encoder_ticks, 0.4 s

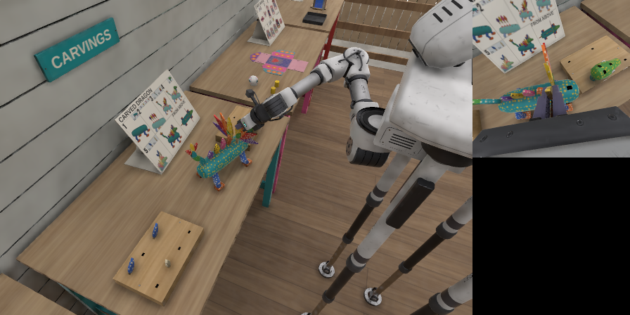R joints 69 105 -87 140 -121 76 89, 699 -18 230, 66 -12 -74, -18 -98 0, 7. Torso joints 672. Base. Camera 283 732 933, 34 -60 -72, -86 -51 2
2836,3247,1057,3635,676,2915,3061,7,672,0,0,2048

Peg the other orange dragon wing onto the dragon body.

2831,3239,1038,3638,656,2915,3070,0,672,0,0,2048
